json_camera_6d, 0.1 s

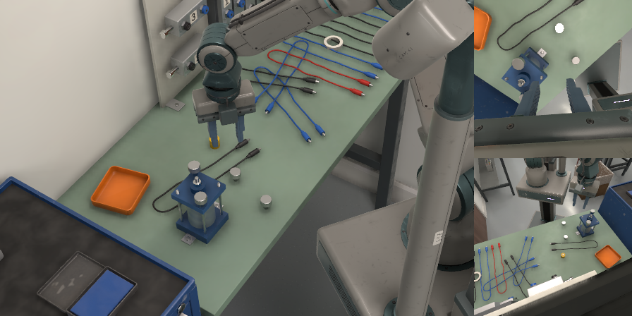R -20 -41 1549, 5 68 73, 97 -21 12, 40. Base. Camera 1336, -5 -67 -74
{"arm": {"position": [-0.020, -0.041, 1.549], "rotation": [-0.236, -0.704, 0.670, 0.970, -0.208, 0.124], "gripper": 0.040}, "base": [0.000, 0.000, 0.000]}

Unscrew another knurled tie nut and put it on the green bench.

{"arm": {"position": [-0.053, -0.059, 1.531], "rotation": [0.250, -0.723, 0.644, 0.967, 0.150, -0.207], "gripper": 0.040}, "base": [0.000, 0.000, 0.000]}
